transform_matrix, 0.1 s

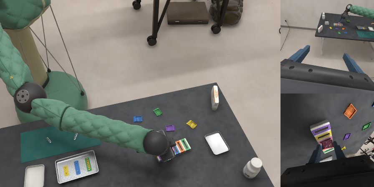R 1052 -370 52, 15 47 -87, -70 67 24, 39. L 734 315 323, 54 -64 -54, -81 -58 -13, 110. Camera 1169 -923 1135, -25 56 -79, 91 41 0
right matrix: -0.697 -0.702 0.148 1.052 -0.575 0.670 0.469 -0.370 -0.428 0.242 -0.871 0.052; gripper: 0.039
left matrix: 0.230 -0.808 0.543 0.734 -0.504 -0.576 -0.644 0.315 0.832 -0.126 -0.540 0.323; gripper: 0.110

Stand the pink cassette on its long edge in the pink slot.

right matrix: -0.697 -0.702 0.148 1.053 -0.576 0.670 0.468 -0.369 -0.428 0.241 -0.871 0.051; gripper: 0.029
left matrix: 0.230 -0.808 0.542 0.734 -0.504 -0.575 -0.644 0.315 0.833 -0.125 -0.539 0.323
